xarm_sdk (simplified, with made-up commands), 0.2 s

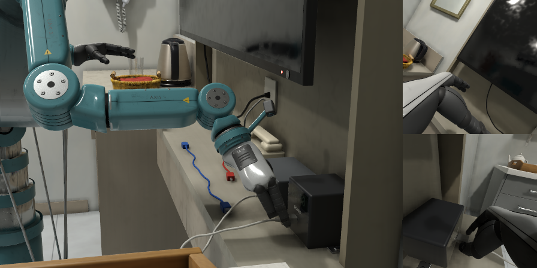R 311 -695 44, 45 -20 -87, -49 -87 -6, 11, tips 15 28 124, 16 65 126, 6 42 71. L 380 137 227, 47 -86 -18, -88 -45 -11, 96, tips 15 12 123, 21 -106 124, 4 -106 125. Base. Camera -257 -1345 405, 51 82 -25, 85 -53 0
right.set_servo_cartesian([311.1, -695.1, 44.0, -176.4, -29.6, -30.9])
right.set_gripper_position(95)
right.move_thumb(15.3, 28.0, 124.4)
right.move_index(15.5, 65.3, 125.7)
right.move_middle(6.4, 42.2, 71.4)
left.set_servo_cartesian([379.5, 136.9, 227.1, -148.2, -77.4, -94.0])
left.set_gripper_position(850)
left.move_thumb(15.1, 11.9, 123.1)
left.move_index(21.2, -105.6, 124.3)
left.move_middle(4.1, -106.2, 125.3)
base.move(0.0, 0.0, 0.0)

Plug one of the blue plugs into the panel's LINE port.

right.set_servo_cartesian([307.7, -692.5, 51.6, -177.2, -29.3, -30.0])
right.set_gripper_position(93)
right.move_thumb(15.5, 28.1, 124.4)
right.move_index(15.4, 65.0, 125.7)
right.move_middle(6.3, 42.9, 73.3)
